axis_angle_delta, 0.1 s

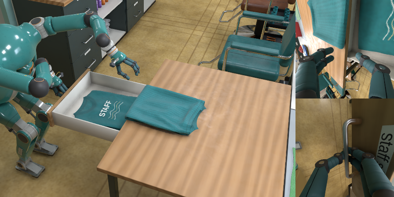R 378 7 9, 48 0 -88, 88 -1 48, 0, tips 0 -2 143, 12 4 145, -12 3 146. L 756 112 204, 67 1 -75, -75 0 -67, 55, tips 0 37 146, 12 -36 146, -12 -35 146. Base. Camera 1335 -1170 1211, -27 72 -64, 93 36 1

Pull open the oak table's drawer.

right position: -1.4 0.3 0.5; rotation: 0.48 0.66 0.58 0.9; thumb: 0.0 1.9 -1.3; index: 0.0 -1.7 -0.9; middle: 0.0 -1.9 -1.1
left position: -0.1 0.0 0.1; rotation: -0.22 -0.98 0.05 0.1; gripper: 5.5; thumb: 0.0 0.0 0.0; index: 0.0 0.0 0.0; middle: 0.0 0.0 0.0
base: 0.0 0.0 0.0
